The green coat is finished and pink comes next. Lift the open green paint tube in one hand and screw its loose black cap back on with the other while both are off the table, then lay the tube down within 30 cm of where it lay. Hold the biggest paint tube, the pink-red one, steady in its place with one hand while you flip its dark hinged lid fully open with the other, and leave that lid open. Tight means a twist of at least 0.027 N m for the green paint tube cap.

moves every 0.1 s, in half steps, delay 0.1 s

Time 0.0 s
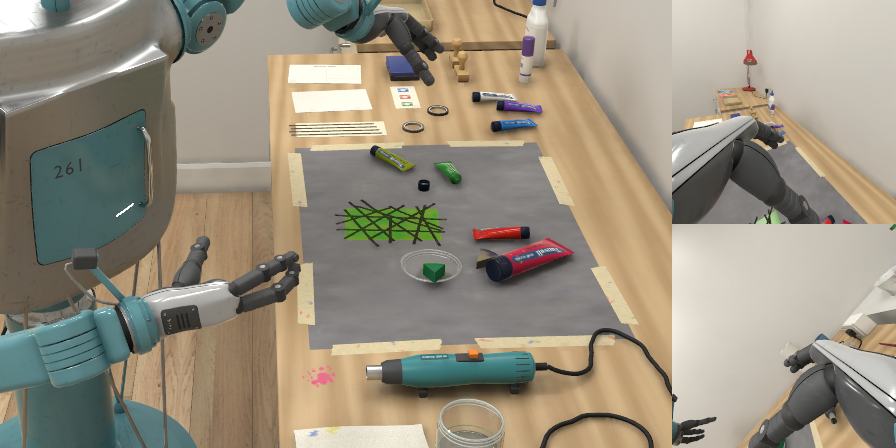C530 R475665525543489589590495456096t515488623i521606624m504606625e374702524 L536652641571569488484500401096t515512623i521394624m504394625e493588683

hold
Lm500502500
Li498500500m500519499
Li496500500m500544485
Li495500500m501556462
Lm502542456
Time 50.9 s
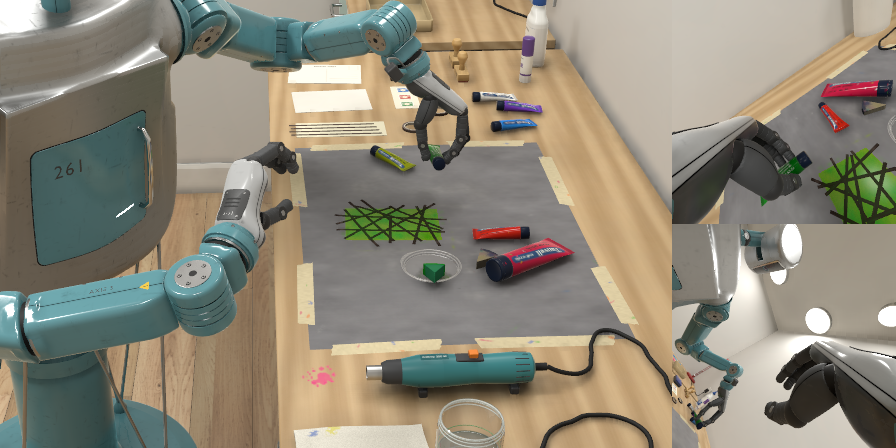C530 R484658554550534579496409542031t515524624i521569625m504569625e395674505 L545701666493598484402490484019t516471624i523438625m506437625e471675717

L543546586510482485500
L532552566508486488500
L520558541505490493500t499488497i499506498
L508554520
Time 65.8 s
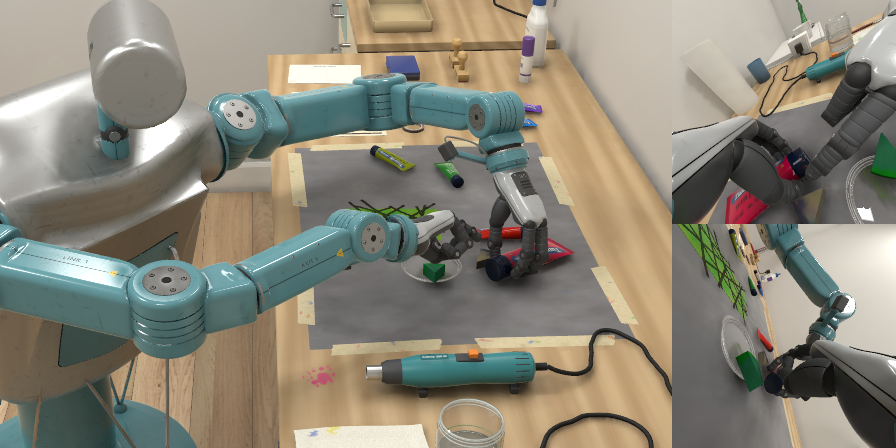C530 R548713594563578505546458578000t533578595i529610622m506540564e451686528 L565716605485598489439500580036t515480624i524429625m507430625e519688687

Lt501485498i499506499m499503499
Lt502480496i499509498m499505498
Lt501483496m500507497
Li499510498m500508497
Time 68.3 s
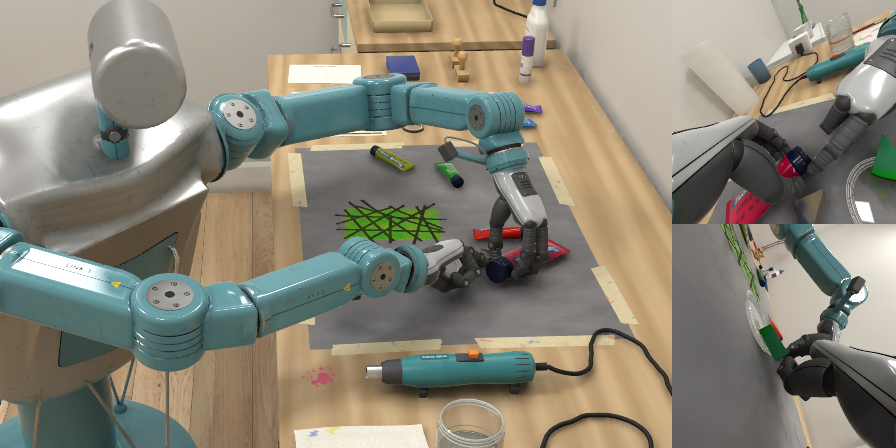C530 R551722589563578505545458578000t533578595i529611621m506540564e450691528 L566716605485598488439500579032t516476624i524429626m507429625e519688687

hold
Ri500498501
Ri502502499
Ri502503499
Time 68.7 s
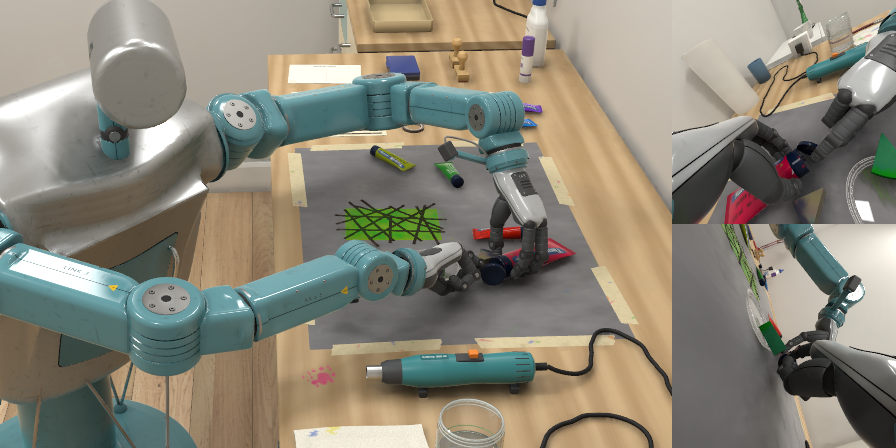C530 R550722587563578505546458578000t533578595i527607622m506540564e450691527 L565716605485598488439500579032t514476624i524430626m507429625e519688688

R498500499 Lt501485497
R493500493500504500500 Lt501486497i499509498m499508498
R490498483500508500500e493490478 Lt501487497i499508498m499507498
R492498477500508500500e493490478
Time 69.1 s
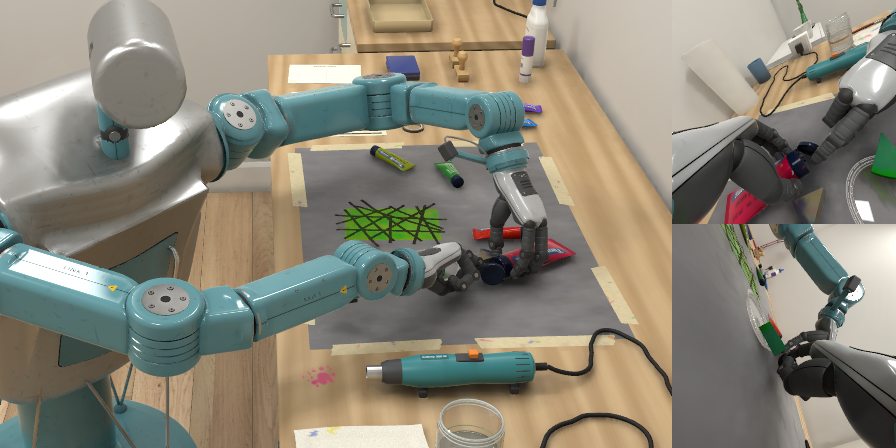C530 R549722586563578504548458577000t533578595i528609621m506540564e449691525 L565716605485598488439500579032t514477624i524430626m507429625e519688688

R494498477500506500500 Li499507498
R500500476 Lt502487497m500506498
R504500476500504500500
R510500475 Lt502488498
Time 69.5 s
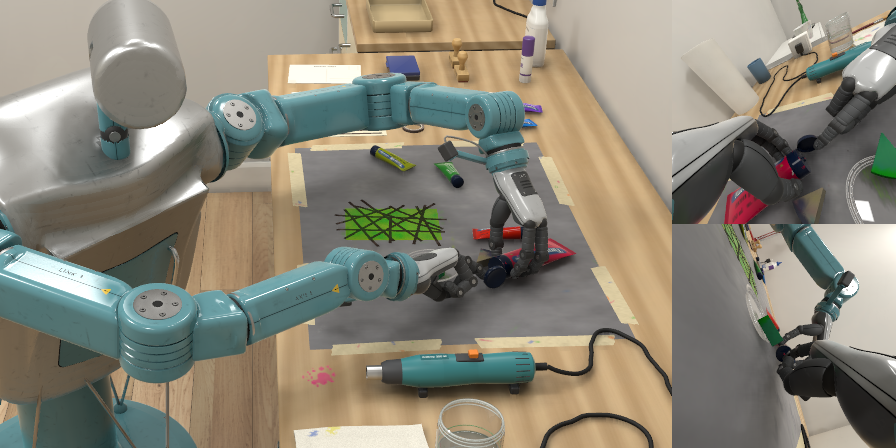C530 R549721581563578501550458575000t533578595i528609621m506540564e448690522 L565716605485598488439500579032t514477624i524430625m506430625e519688688

R513500478500504500500
R518500481498504499500
R519500486498504499500
R521500490500504500500
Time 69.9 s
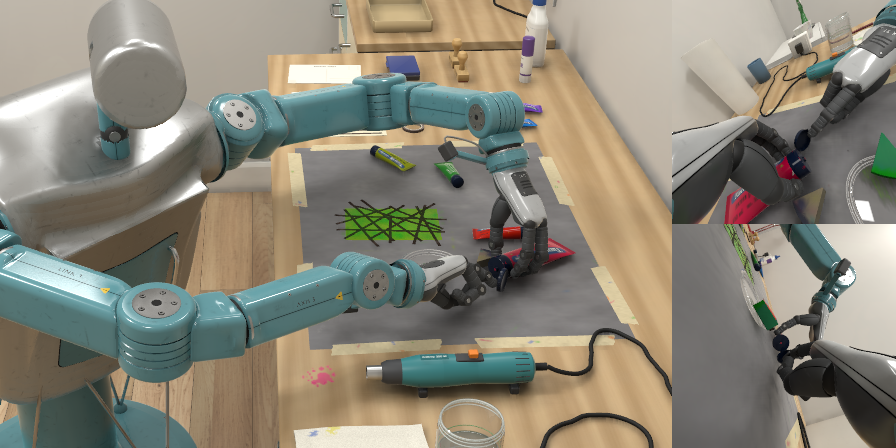C530 R552721577563577499552458574000t533578595i528609621m506540564e448689523 L565716605485598488439500579032t514477624i524431625m507430625e519688688

R522500493500504500500
R523500499500504500500
R520500499
R513500502
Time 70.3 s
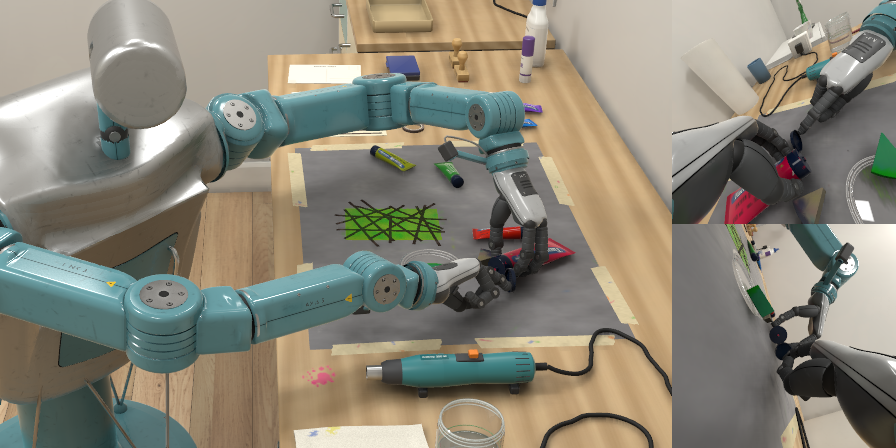C530 R557721576563578498555458572000t533578595i528609621m506540564e450689528 L565716605485598489439500579032t514477624i524431625m507430625e519688688

R504500498
R493494493i500501500
R480478486
R458426483
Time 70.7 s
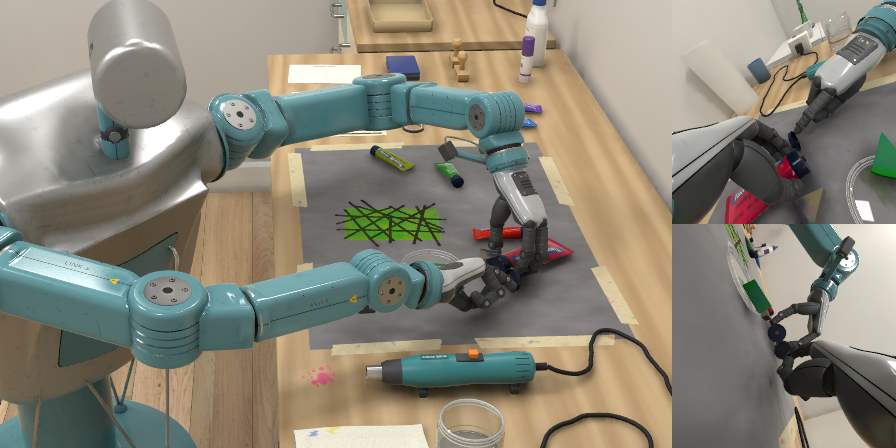C530 R556720575563578497555458572000t533578595i529610621m506540564e449688525 L565716605485598488439500579032t515478624i524431625m506430625e519688688

R445382484e470426435
R458406490
hold
hold
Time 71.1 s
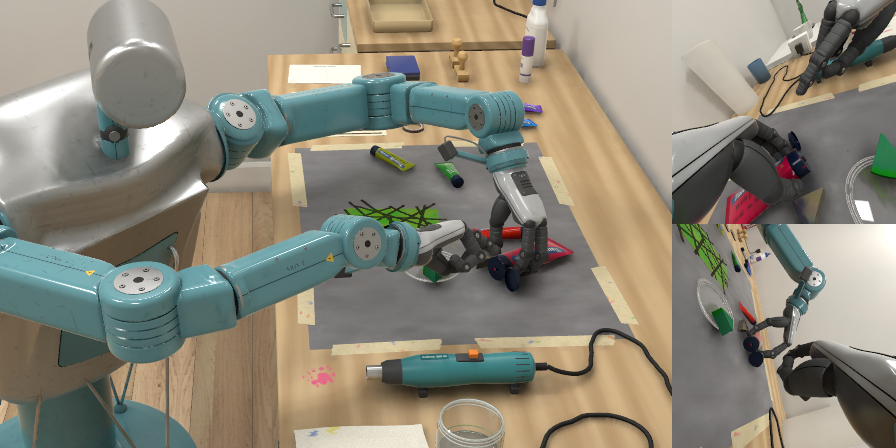C530 R548703572563577497555458572000t533578595i529610621m506540564e445678516 L565716605485598488439500579032t515478625i524431625m506430625e519688688

R501500498
R500498500 Lt501490498i499505499m500504499
Lt500497500i500502500m500501500
Lt500501500i500499500m500499500
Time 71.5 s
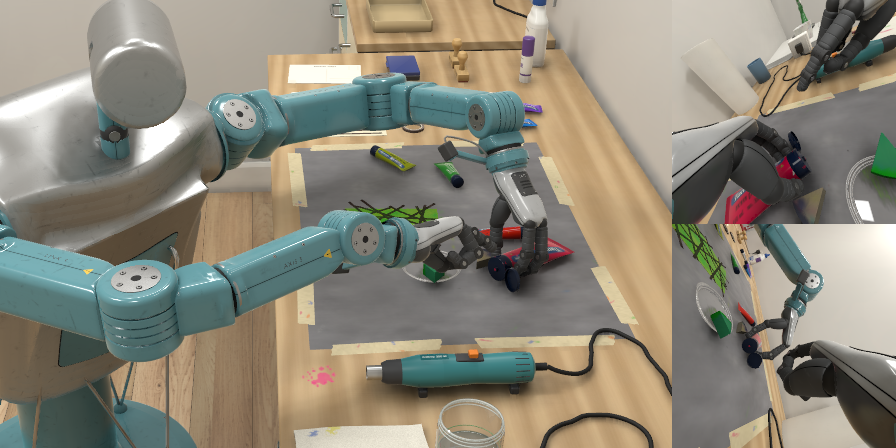C530 R548703572563577497555458572000t533578595i529610621m506540564e445678516 L565716605485598488439500579032t515478625i523431625m507430625e519688688

Lt500501500i500499500m500499500
L500502500t500502500i500498500m500498500
Lt500502500i500498500m500497500
Lt500506500i500494500m500494500
Li500494500
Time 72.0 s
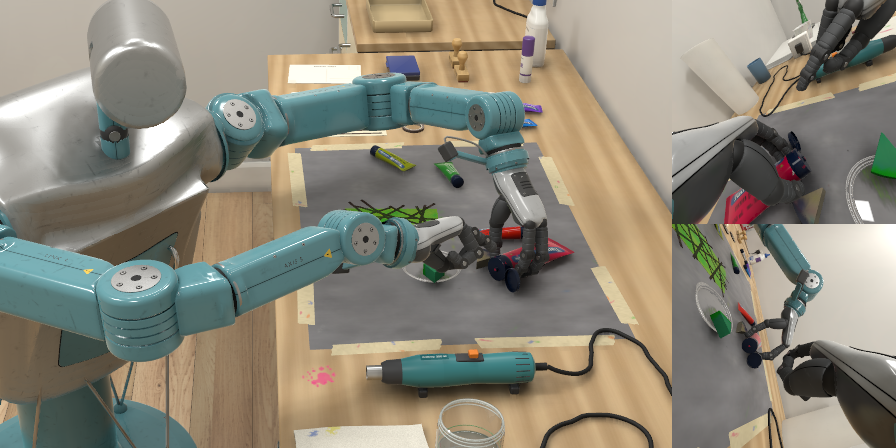C530 R548703572563578497555458572000t533578595i529610621m506540564e445678516 L565717605485598488439500579038t515481625i524428625m507427625e519688688

Lt500503500m500496500
hold
L500496500i500499500
L503480502
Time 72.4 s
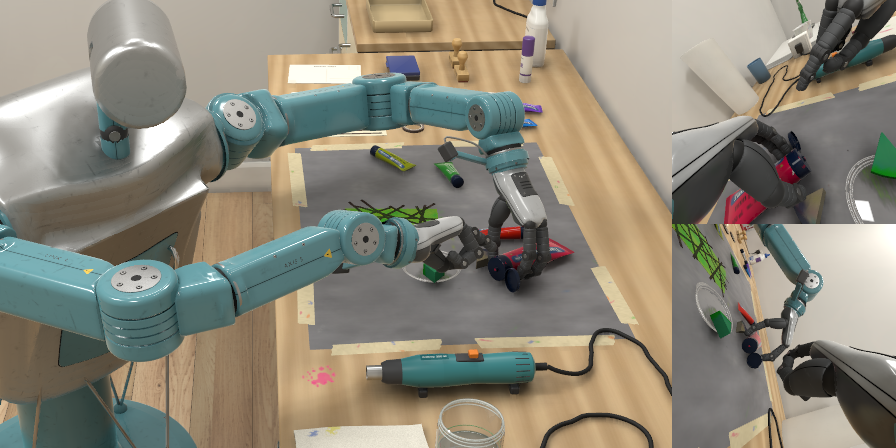C530 R548703572563578497555458572000t533578595i529610621m506540564e445678516 L565717605485598488439500579047t515485625i524422625m507422625e519688688

L507460505
L510430507
L512406508
L513386509
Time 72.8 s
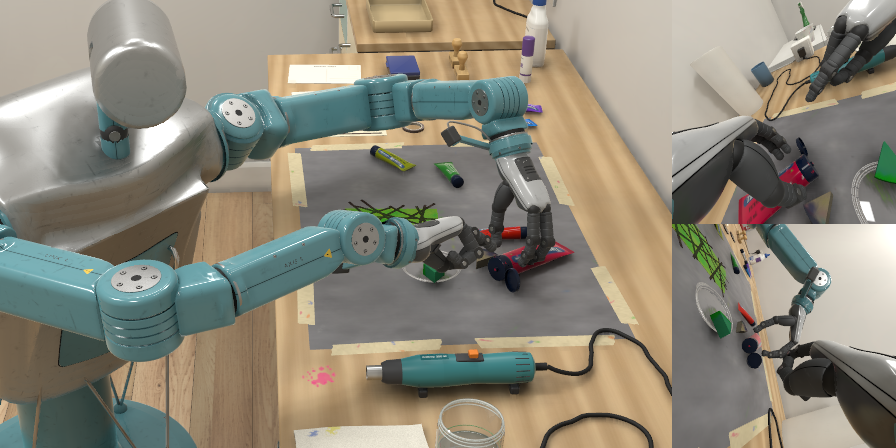C530 R548703572563578497555458572000t533578595i529610621m506540564e445678516 L567705606485598488439500579048t515485625i524422625m507422625e522688683

L512386508
L507426505
L502474501
L502498501
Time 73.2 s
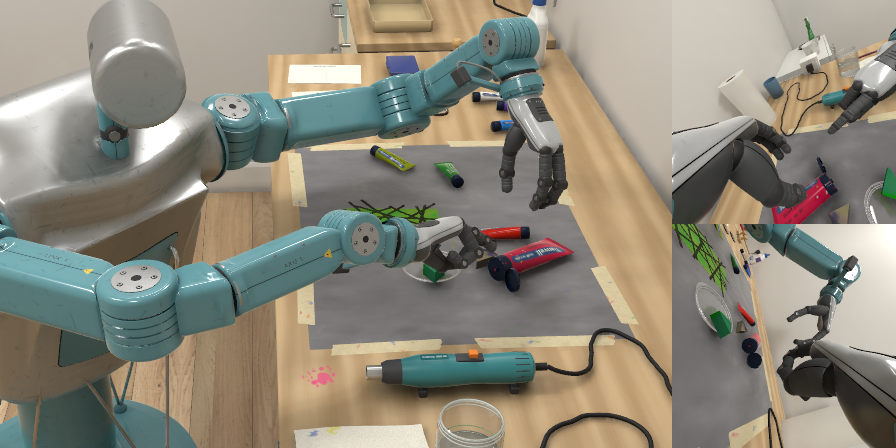C530 R548703572563577497555458572000t533578595i529610621m506540564e445678516 L569687608485598488439500579048t515485625i524422625m507422625e527685675

hold
hold
hold
hold
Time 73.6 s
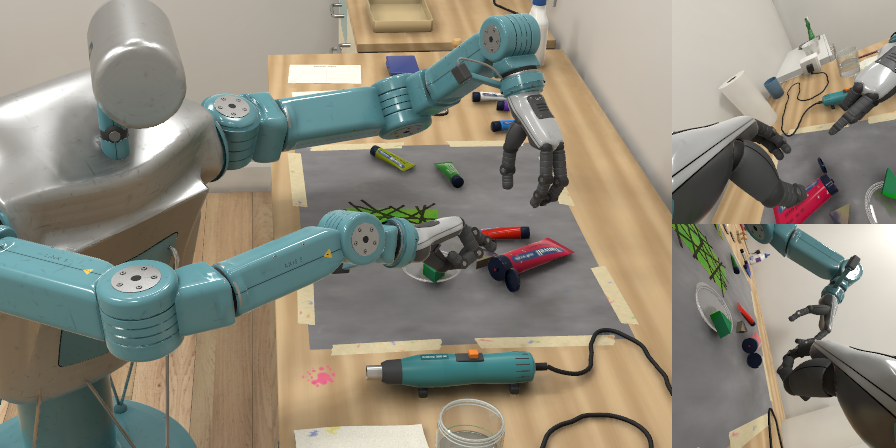C530 R548703572563578497555458572000t533578595i529610621m506540564e445678516 L569687608485598488439500579048t515485625i524422625m507422625e527685675

hold
hold
hold
hold
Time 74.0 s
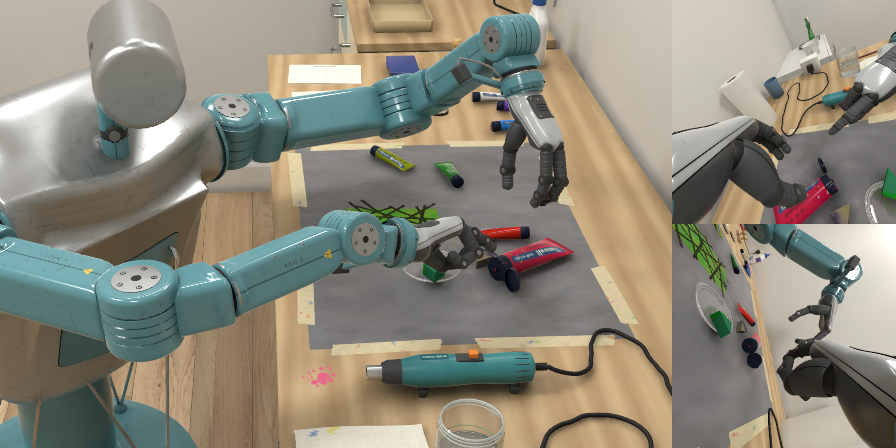C530 R548703572563578497555458572000t533578595i529610621m506540564e445678516 L569687608485598488439500579048t515485625i524422625m507422625e527685675

done
